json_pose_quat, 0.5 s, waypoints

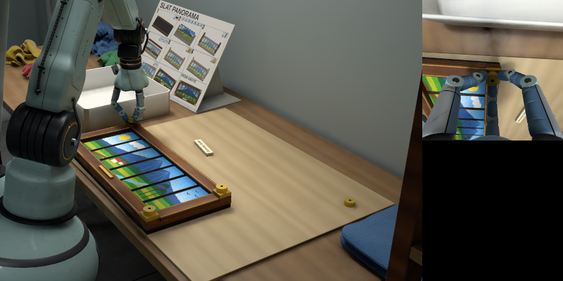R 319 316 868, -1 0 -100, 89 -45 -1, 21, tips 0 -18 146, 16 9 146, -16 9 146. Base. Camera -397 -1140 1561, 51 75 -43, 83 -55 2
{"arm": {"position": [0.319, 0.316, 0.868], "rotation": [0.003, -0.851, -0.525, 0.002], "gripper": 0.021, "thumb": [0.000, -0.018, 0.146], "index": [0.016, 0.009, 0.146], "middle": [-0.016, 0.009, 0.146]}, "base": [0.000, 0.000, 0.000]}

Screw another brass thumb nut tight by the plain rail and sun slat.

{"arm": {"position": [0.319, 0.316, 0.869], "rotation": [0.003, -0.999, 0.040, 0.004], "gripper": 0.006, "thumb": [0.000, -0.008, 0.142], "index": [0.005, 0.003, 0.140], "middle": [-0.005, -0.001, 0.140]}}
